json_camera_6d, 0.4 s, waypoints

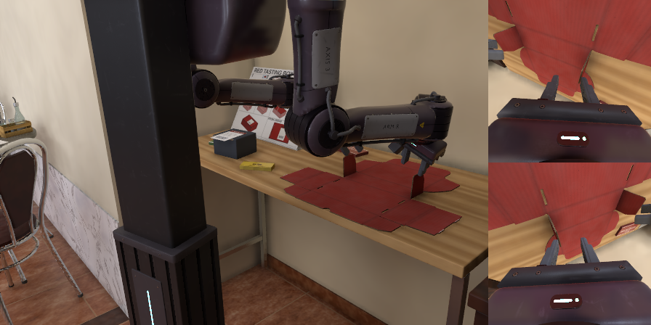R 444 7 1086, 16 59 79, -59 -58 56, 43. L 322 -40 1237, 60 76 24, -54 17 82, 43. Base. Camera 481, -6 -94 -33
{"right": {"position": [0.444, 0.007, 1.086], "rotation": [-0.789, 0.556, -0.262, -0.594, -0.582, 0.555], "gripper": 0.043}, "left": {"position": [0.322, -0.040, 1.237], "rotation": [-0.584, 0.630, -0.512, -0.542, 0.167, 0.824], "gripper": 0.043}, "base": [0.000, 0.000, 0.000]}

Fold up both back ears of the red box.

{"right": {"position": [0.422, 0.023, 1.126], "rotation": [-0.801, 0.534, -0.271, -0.585, -0.602, 0.543], "gripper": 0.044}, "left": {"position": [0.349, -0.004, 1.217], "rotation": [-0.587, 0.614, -0.528, -0.538, 0.191, 0.821], "gripper": 0.044}, "base": [0.000, 0.000, 0.000]}
